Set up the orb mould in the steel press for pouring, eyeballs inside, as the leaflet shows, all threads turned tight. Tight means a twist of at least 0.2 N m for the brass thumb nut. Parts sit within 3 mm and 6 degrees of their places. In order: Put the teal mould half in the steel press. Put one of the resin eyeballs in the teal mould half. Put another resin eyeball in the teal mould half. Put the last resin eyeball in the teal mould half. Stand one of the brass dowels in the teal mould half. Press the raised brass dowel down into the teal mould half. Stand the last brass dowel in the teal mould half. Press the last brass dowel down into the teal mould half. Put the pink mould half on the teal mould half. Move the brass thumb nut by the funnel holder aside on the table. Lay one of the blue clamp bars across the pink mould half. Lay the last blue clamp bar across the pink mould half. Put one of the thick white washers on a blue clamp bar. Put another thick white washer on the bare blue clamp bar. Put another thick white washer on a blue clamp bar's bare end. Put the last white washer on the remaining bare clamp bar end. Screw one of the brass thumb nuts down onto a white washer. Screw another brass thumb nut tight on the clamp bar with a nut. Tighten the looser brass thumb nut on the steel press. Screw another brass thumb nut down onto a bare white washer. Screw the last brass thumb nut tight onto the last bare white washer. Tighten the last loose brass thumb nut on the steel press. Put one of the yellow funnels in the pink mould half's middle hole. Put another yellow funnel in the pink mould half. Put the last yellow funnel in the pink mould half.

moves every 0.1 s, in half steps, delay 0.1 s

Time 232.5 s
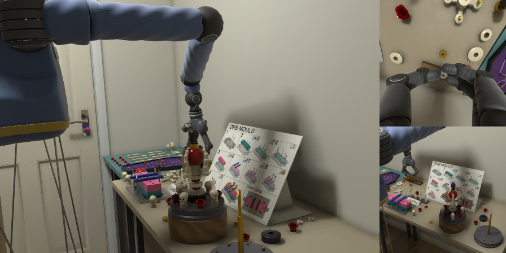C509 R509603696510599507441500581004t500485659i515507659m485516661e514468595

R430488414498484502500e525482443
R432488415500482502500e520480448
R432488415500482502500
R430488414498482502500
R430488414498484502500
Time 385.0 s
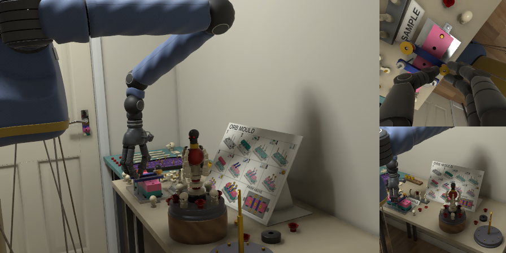C509 R445602633498600499425497434011t500482675i515518677m485513676e522464578

R501496496498602500500i500473487m500480491
R501496496498602500500e509520471
R499496496498602500500
R499496496498602500500
R498496498500598498500e505520479
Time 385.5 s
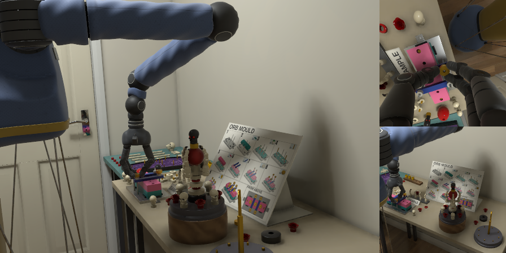C509 R446602632497600500402497520010t500483675i515516677m485515677e524471571

R496496497498598498500
R496496499498598500500i500475488m500477489
R496496499498598500500e507518483
R496496499500572500500
R498496502500534500500
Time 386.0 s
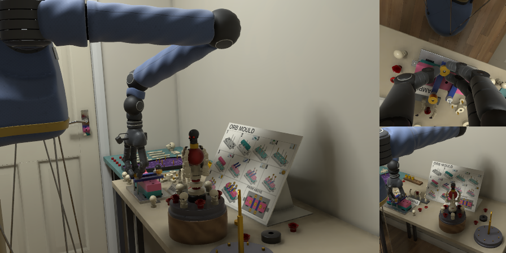C509 R445602631498600502444497583010t500483675i515516677m485516677e524475569

hold
hold
R498496502498540500500
R496496501498580500500e500506498
R498496502500574500500
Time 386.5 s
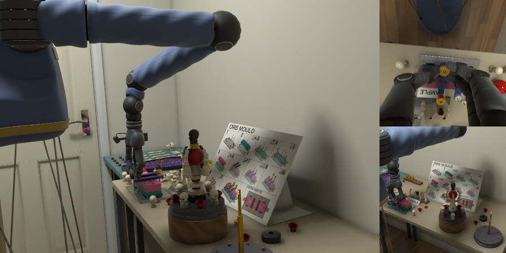C509 R445602631499600502468497595010t500483675i515515677m485516677e524476568

R498496502500538500500
hold
Rt500528485i500478489m500474488
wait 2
R500496502500542500500
R498496502498580500500
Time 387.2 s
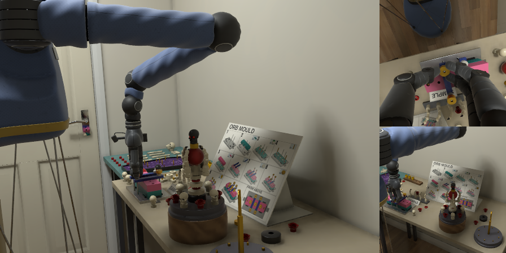C509 R444602631500600503492497600010t500483675i515515677m485517677e524477569

R498496502498576500500
R500496502500540500500
hold
hold
Rt500522490i500484493m500479492
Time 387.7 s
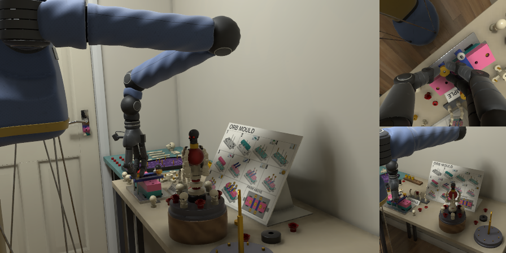C509 R444602631501600503534497594010t500483675i515514677m485517677e524480568

Rt500508497i500494498m500493498
Rt500499500i500501500m500501500
Rt500498500i500502500m500502500
Rt500497500i500503500m500503500
Ri500504500m500503500
Rt500498499
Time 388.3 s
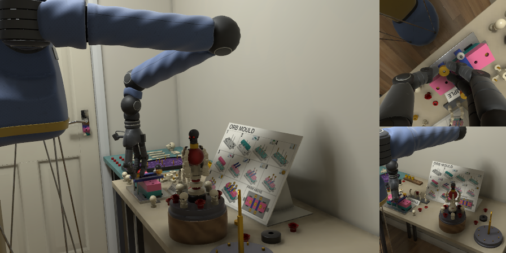C509 R444602631501600503535497594017t500480676i515517677m485520678e524480568

Ri500502499
Rt500500499i500501499
Rt500501500
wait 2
R498498502500476500500e498492500
R498498502500450498500i500499500
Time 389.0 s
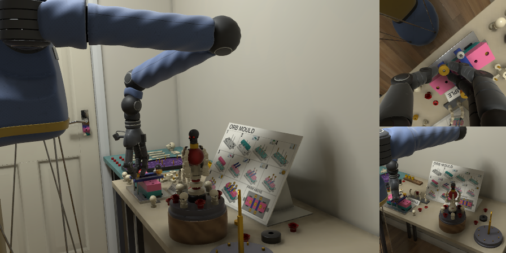C509 R445602631501600503536497593020t500479675i515521677m485522678e524480568

R498496502500428498500i500498500
R500498502500416500500i500499500e503484492
R502498502500408500500t500498501i500502501m500501500
R502498502500404500500
R498498502500418500500e505486495
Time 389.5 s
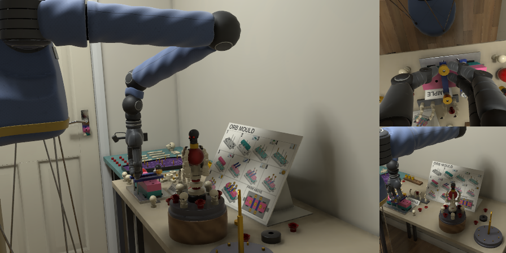C509 R445602631500600503471497596021t500478675i515521677m485522678e524476569

R498498502500436500500t500498501i500501501m500499500
R498498502500460500500t500503501i500497501m500495500
hold
Rt500504500i500495500m500495500
Rt500505500i500494500m500495500
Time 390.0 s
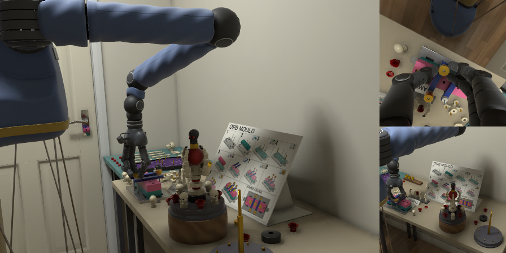C509 R445602631498600502429497570019t500479677i515520678m485520678e524474570

R498498502500500500500t500501500i500494500m500495500
Rt500507498i500494498m500495498
Rt500520491i500485493m500486494
Rt500531483i500476488m500477489
Rt500533481i500474487m500476488
Rt500533481i500473487m500475488
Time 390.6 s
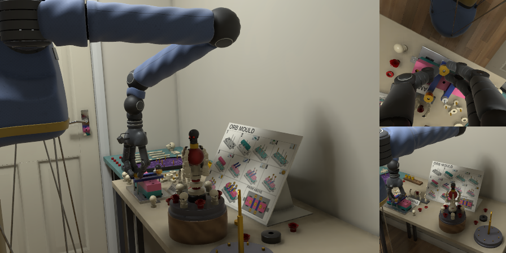C509 R445602631498600502429497571011t500482676i515517678m485515677e524474569

Rt500532482
Rm500476489
hold
R498496502500516500500
R496496501500540500500
R496496501500540498500
R496496501500520498500e500500498
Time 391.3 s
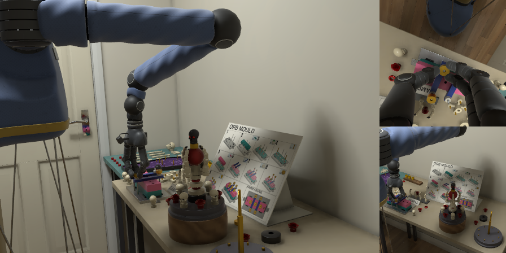C509 R445602631498600502443497582010t500483675i515515678m485515677e524476568

R498496502
hold
hold
R496496501498542500500
R496496501498580500500e503514492
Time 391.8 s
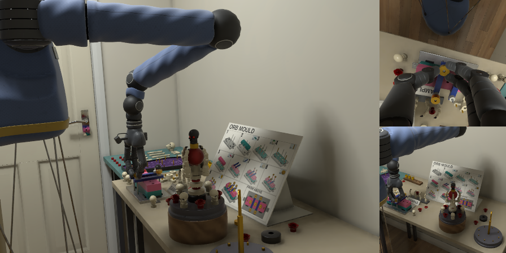C509 R445602631499600503446497584010t500483675i515515677m485515677e524475569

R496496501500576500500t500532483i500476489m500473488
R498496502500540500500
Ri500478489m500471486
hold
hold
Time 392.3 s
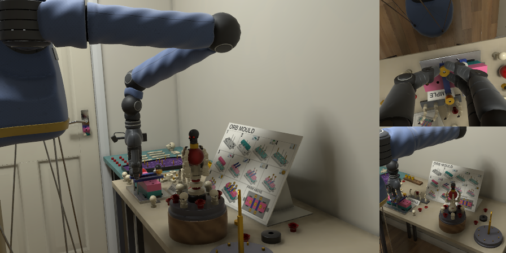C509 R444602631500600503486497599011t500483676i515512677m485519679e524478569

Rt500517493i500489496m500484494
Rt500499500i500499500m500499500
Rt500498500i500501500m500501500
Rt500498500i500503500m500502500
Rt500498500i500504500m500503500
R502498502500502500500t500495500i500510500m500506500
Rt500493500i500512500m500504500
